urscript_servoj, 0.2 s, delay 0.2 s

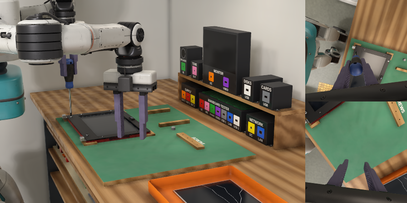R joints 101 71 -103 116 -88 86 -11, 394 -332 98, 0 0 -100, 82 -57 0, 50. L joints 94 36 -73 131 -75 102 -142, 292 114 189, 0 0 -100, 87 50 0, 31. Torso joints 333. Base. Camera 112 -1463 489, 28 93 -25, 96 -29 -2
servoj([1.7638, 1.2421, -1.7959, 2.0319, -1.5373, 1.5047, -0.1850]) # right
rq_move(156) # right
servoj([1.6357, 0.6205, -1.2804, 2.2926, -1.3113, 1.7797, -2.4826]) # left
rq_move(193) # left
set_torso([0.333])
set_base([0.000, 0.000, 0.0000])

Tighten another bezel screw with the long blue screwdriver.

servoj([1.6588, 0.6177, -1.2779, 2.2851, -1.2879, 1.7815, -2.3540]) # left
rq_move(254) # left
set_base([0.000, 0.000, -0.0002])
